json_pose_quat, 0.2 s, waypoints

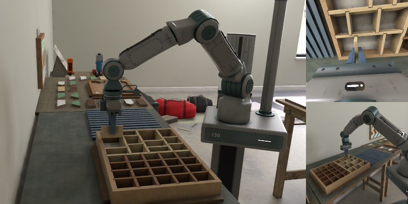R 453 -433 80, -1 0 -100, 88 47 0, 8. Base. Camera 1538 -55 502, -94 -20 -26, -22 97 5
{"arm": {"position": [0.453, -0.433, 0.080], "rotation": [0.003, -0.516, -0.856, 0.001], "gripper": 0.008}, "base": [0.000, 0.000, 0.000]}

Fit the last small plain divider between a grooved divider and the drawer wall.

{"arm": {"position": [0.453, -0.434, 0.071], "gripper": 0.000}}
